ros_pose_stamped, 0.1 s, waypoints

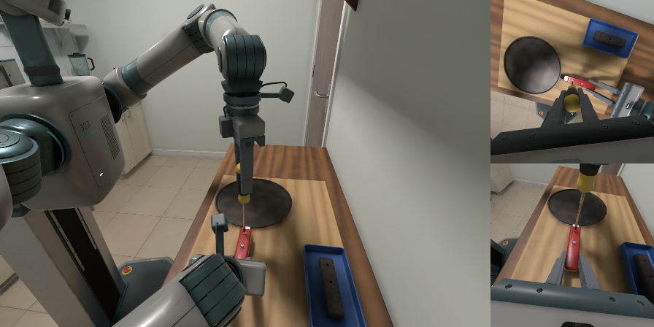R 473 -276 50, 19 68 -71, 96 -27 0, 30. L 497 -195 213, -1 0 -100, 16 -99 -1, 29. Base. Camera 455 -623 505, 9 87 -49, 99 -12 -2
right_pose: {position: {x: 0.4733, y: -0.2758, z: 0.0496}, orientation: {x: -0.735, y: -0.560, z: -0.303, w: 0.232}}
right_gripper: {position: 0.0296}
left_pose: {position: {x: 0.4975, y: -0.1954, z: 0.2127}, orientation: {x: -0.997, y: -0.082, z: 0.003, w: 0.002}}
left_gripper: {position: 0.0287}
base: {forward: 0.0000, left: 0.0000, turn_left: 0.000}

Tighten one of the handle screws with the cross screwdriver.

right_pose: {position: {x: 0.4735, y: -0.2759, z: 0.0501}, orientation: {x: -0.736, y: -0.560, z: -0.304, w: 0.230}}
right_gripper: {position: 0.0193}
left_pose: {position: {x: 0.4969, y: -0.1940, z: 0.2127}, orientation: {x: -0.842, y: -0.540, z: 0.005, w: 0.003}}
left_gripper: {position: 0.0001}
base: {forward: -0.0002, left: 0.0004, turn_left: 0.000}
